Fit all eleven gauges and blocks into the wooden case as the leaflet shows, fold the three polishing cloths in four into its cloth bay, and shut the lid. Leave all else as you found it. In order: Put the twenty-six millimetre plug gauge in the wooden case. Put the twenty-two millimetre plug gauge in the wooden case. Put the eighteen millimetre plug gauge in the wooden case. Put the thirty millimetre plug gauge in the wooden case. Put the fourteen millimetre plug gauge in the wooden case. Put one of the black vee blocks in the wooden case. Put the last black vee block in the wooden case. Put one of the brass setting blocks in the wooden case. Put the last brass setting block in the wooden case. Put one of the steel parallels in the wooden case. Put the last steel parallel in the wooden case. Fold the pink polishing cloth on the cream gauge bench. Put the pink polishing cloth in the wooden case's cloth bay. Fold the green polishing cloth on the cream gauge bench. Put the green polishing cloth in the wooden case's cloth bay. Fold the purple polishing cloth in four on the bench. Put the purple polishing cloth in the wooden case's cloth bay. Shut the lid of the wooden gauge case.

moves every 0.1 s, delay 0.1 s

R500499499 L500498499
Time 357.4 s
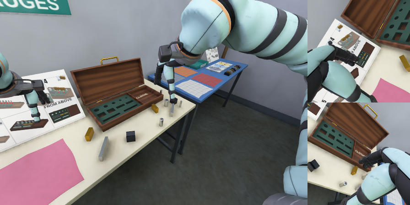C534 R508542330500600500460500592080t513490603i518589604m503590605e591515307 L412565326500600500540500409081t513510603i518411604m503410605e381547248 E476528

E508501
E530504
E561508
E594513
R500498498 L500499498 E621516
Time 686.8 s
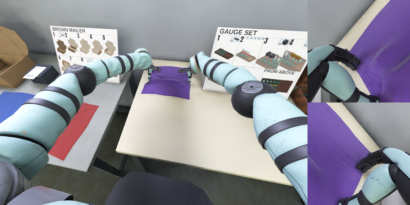C552 R547625390501600500516500599064t513500604i517574605m504578605e558560297 L490625398500600500485500401064t513499604i517420604m503424604e440562319 E511546

Rt500513501i500492500m500495501 Lt500484500i500514501m500506500
Rt501522499i500486499m500491500 Lt501478499i500516500m500508500
Rt502527497i500483498m500489499 Lt501483499m500508500
Rt501519497m500490499 Lt501490499i500508499m500507500
Rt500509498i500493499m500491499 Lt500497500i500505500m500507500
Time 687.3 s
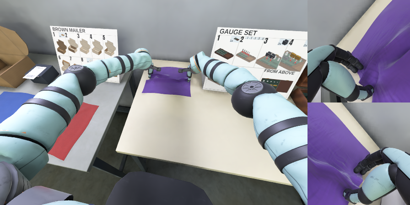C552 R547625390501600500516500599030t514521603i517560604m504569604e558560297 L490625398500600500485500401033t513480604i518436605m503432605e440562319 E511546

Rt499501500i500496500m500493500 Lt500501500
Rt499496502i500499501
Rm500497501 Lm500502500
Rm500498501 Lt499502500
Ri500500501m500498501 Lt499502501
Rm500498500 L500500498m500501501
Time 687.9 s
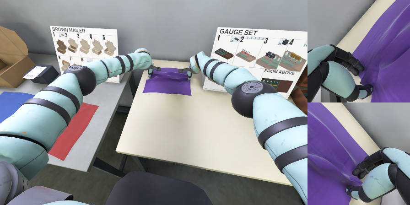C552 R547625390500600500516500599021t513524604i517555605m504561605e558560297 L490625398500600500485500401028t513480603i518439605m503438604e440562319 E511546

R500497496t500497500i500501500m500499500 L500498498t500502501i500500501m500500501
R500495496t500495500i500505500m500501500 L500494498t500503500i500499500
R501491497t500493500i500507500m500503500 L500490498t500504500i500498500m500499500
R501487496i500507500 L500486498e500492501
R500485494500500501500 L499486496e498491501
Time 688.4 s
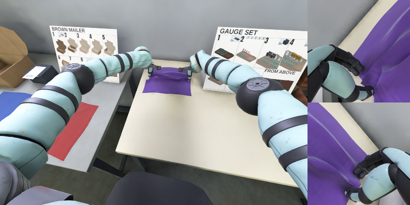C553 R547623389501600500516500599030t513518604i517560605m504561605e560557296 L490623397500600500485500401032t513483604i518438605m503438605e439561318 E511546

R499486493 L499487493
R498490491 L500491489
R497493488 L500495487
R497496485 L499497485
R497497483 L499497483
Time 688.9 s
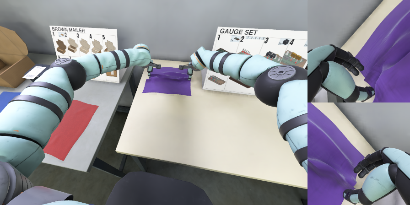C553 R546618386500600500516500599034t513516604i517563605m504563605e567549297 L489618393500600500485500401034t513484604i518438605m503437605e434557319 E511546

R496498483 L499498482
R496498484 L499498483
R496498484 L499498483
R496498484500499500500 L499498484
R496498485 L499499483
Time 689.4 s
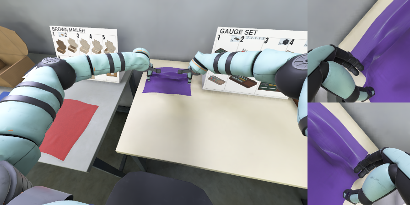C553 R544618378500600500515500599034t513516604i517563605m504563605e573541296 L489618384500600500485500401034t513484604i518438605m503437605e427556318 E511546

R496498485 L499498483
R496498485 L500498483
R496499485 L499499484
R497502486 L499502485
R498505488 L499504487e497500499
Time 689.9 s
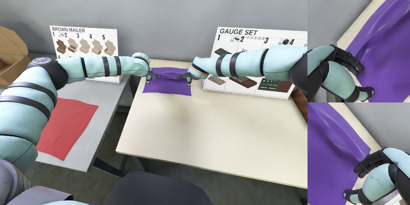C553 R541618371500600500515500599034t513516604i517563605m504563605e576536295 L488618376500600500485500401034t513484604i518438605m503437605e422555317 E511546

R498508491 L499507490e499502499
R499510492 L500510492e500506499
R499510494 L500511493
R500508496 L500509496
R500505498 L500506497
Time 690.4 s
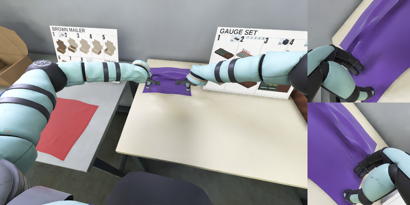C553 R541623367500600500515500599034t513516604i517563605m504563605e576538295 L488624372500600500485500401034t513484604i518438605m503437605e420557316 E511546

R500504499 L500504498
hold
Rt500500501
Rm500500501
Lt500500501
R500500498
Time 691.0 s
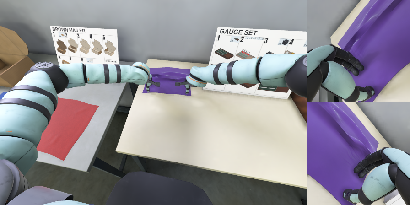C552 R541625367500600500515500599034t513516605i517563605m504562605e576539295 L488625372500600500485500401034t513484604i518437605m503437605e421558317 E511546

R500500496 L500501497m500500501
R500500494 L499501495500501500500
R499501492500501500500t500499500 L498501492t500502500
R499501489m499501500 L498502490
R498501487 L498502489t500503500
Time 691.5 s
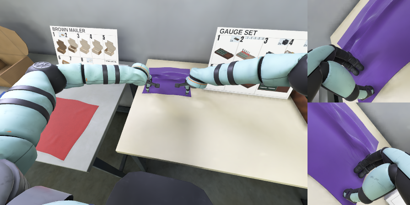C552 R540625365500600500515500599033t513517605i517563605m504562605e577538295 L488625370500600500484500401032t513482605i518437605m503437605e419558316 E511546

R498501486t500498500 L498502488
R498501486 L498502487499500500500t500503500
R498501487 L497502487
R498500486m501499500 L497502487
R498500486t500498500 L498501487
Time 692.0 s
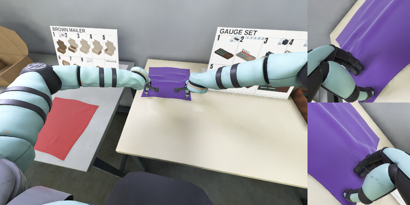C552 R539625359500600500516500599034t513517604i517563605m503563605e579536294 L487625364500600500484500401034t512484604i518437605m503437605e416558315 E511546

R498501486t500498500 L498501487t500502501
R498500486t500498500 L497501487
R499500486 L498501486
R499500487t500498500 L498502487
R498500486m500500501 L498502487t501502500
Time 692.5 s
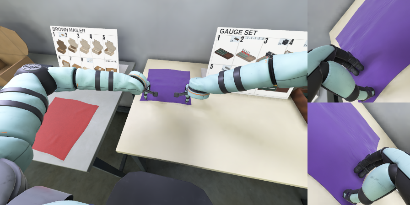C552 R538625352500600500516500599034t513516604i517563605m504563605e581534293 L486625358500600500484500401034t512484605i518437605m503437605e413558314 E511546

R498500486 L497502487e497498499
R498500486 L497502487t501502500
R498501486 L498502487
R498501486t500501500 L498502487
R498501486 L497502487
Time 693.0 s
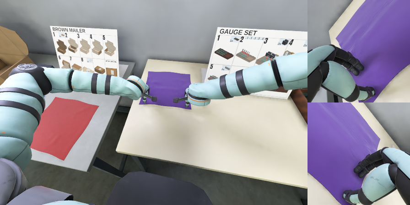C552 R537625345500600501515499599035t512515604i517563605m504563605e582532293 L485625352500600500484500401034t513484605i518437605m503437605e411557313 E511546

R498501487 L497502487t500501500
R498501486 L498502487m500499500
R498501486 L498502487
R498501486 L498501487
R499501488m499499500 L497501489
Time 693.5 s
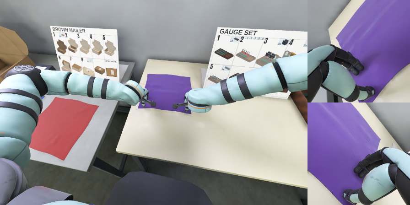C552 R535625338500600501516499599034t513516604i517563605m504563605e582531292 L483625345500600500484500401034t513484605i518437605m503437605e409557312 E511546

R499501490 L498501490t499502500m500501500
R499501492t500500501 L499501492
R499501494 L499501495
R500501496 L499501497
Rm501500500
